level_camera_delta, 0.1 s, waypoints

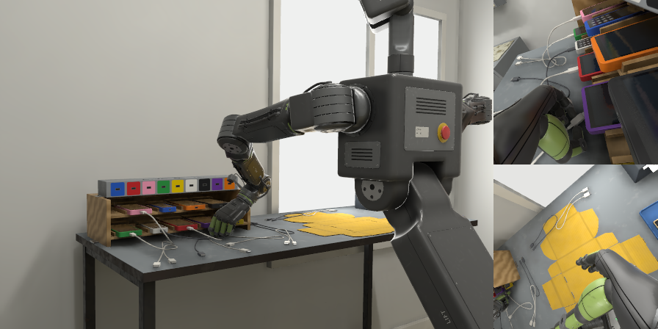R 462 33 1801, -72 42 -55, -5 77 64, 96, tips 15 -12 123, 21 106 124, 4 106 125, -13 107 122, -28 104 102. L -86 307 1519, -24 95 20, 66 1 75, 6, tips 17 -31 106, 18 -62 108, 6 -43 74, -10 -40 66, -22 -39 60. Base. Camera 303, 0 5 100, 100 -1 0

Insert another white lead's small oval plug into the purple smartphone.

R499499500500500500500 L499503499500500500495t500497500i501505500m500500499r500500499l500500500 B500500500
